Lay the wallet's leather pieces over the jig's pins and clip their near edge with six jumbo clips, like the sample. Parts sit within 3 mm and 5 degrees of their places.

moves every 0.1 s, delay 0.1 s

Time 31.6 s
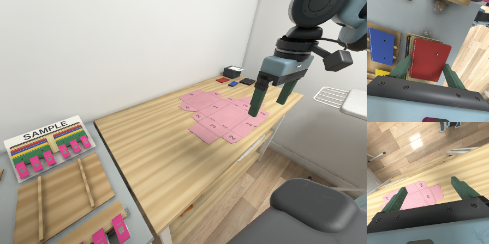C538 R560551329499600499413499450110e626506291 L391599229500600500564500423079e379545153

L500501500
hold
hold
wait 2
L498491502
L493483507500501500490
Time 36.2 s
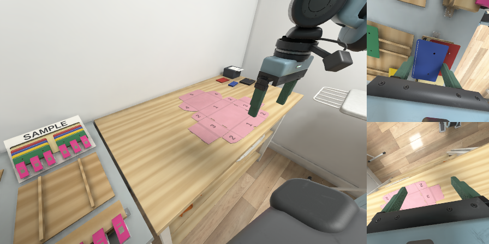C538 R560551329499600499413499450110e626506291 L388593233500600500563500423067e378544156

L514508487500499500500
L507507494
L502505498
hold
L500501500
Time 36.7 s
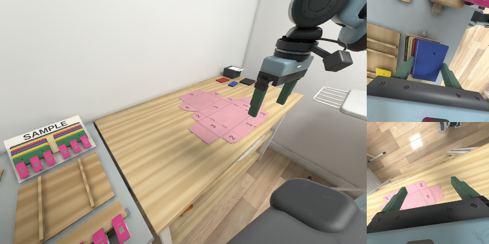C538 R560551329499600499413499450110e626506291 L392596229500600500564500423067e379544153

hold
hold
L499500499
L499500498
L499501498
L500502499
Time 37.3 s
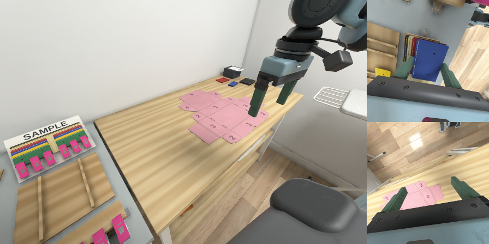C538 R560551329499600499413499450110e626506291 L392597228500600500564500423067e379544152

L500503500
L500503500
L500504500
L500504500
L500504500
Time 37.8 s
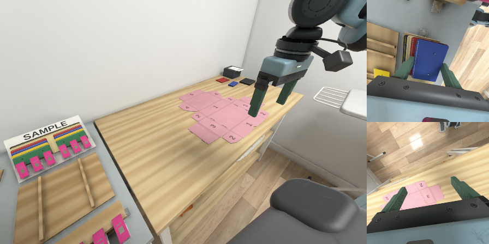C538 R560551329499600499413499450110e626506291 L392598228500600500564500423067e379544152

L500503500500500500508
hold
hold
hold
hold
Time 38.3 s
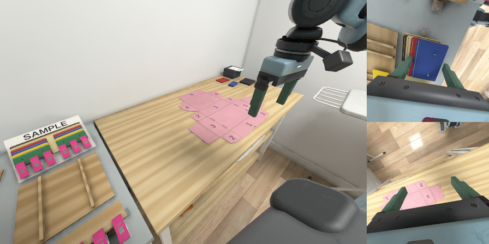C538 R560551329499600499413499450110e626506291 L392599228500600500564500423075e379544152

hold
L498492501
L492485501500501500490
L477485503
L461490504500502500500
